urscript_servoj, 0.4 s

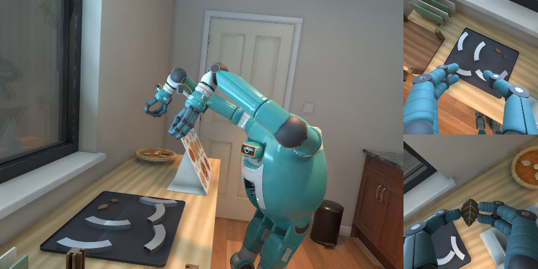R joints 116 61 -72 90 -103 104 15, 577 -240 337, 43 -33 -84, -78 -61 -16, 26, tips 0 -24 129, 12 20 131, -12 18 130. L joints 97 66 -44 96 -105 99 -41, 577 241 345, 54 2 -84, 1 -100 -1, 44, tips 0 31 146, 12 -30 146, -12 -30 146. Torso joints 466. Base. Camera 805 1109 496, -34 -92 -17, -94 33 10
servoj([2.0257, 1.0588, -1.2642, 1.5724, -1.7939, 1.8099, 0.2569]) # right
rq_move(203) # right
set_thumb([0.000, -0.024, 0.129]) # right
set_index([0.012, 0.020, 0.131]) # right
set_middle([-0.012, 0.018, 0.130]) # right
servoj([1.6975, 1.1501, -0.7707, 1.6791, -1.8260, 1.7322, -0.7221]) # left
rq_move(167) # left
set_thumb([0.000, 0.031, 0.146]) # left
set_index([0.012, -0.030, 0.146]) # left
set_middle([-0.012, -0.030, 0.146]) # left
set_torso([0.466])
set_base([0.000, 0.000, 0.0000])

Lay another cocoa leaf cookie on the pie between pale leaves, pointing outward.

servoj([2.0269, 1.0573, -1.2642, 1.5730, -1.7937, 1.8114, 0.2586]) # right
rq_move(232) # right
set_thumb([0.000, -0.021, 0.128]) # right
set_index([0.012, 0.016, 0.129]) # right
set_middle([-0.012, 0.016, 0.130]) # right
servoj([1.6960, 1.1526, -0.7695, 1.6804, -1.8247, 1.7315, -0.7228]) # left
rq_move(166) # left
set_index([0.012, -0.030, 0.147]) # left
set_middle([-0.012, -0.030, 0.147]) # left
set_base([-0.004, -0.027, 0.0131])
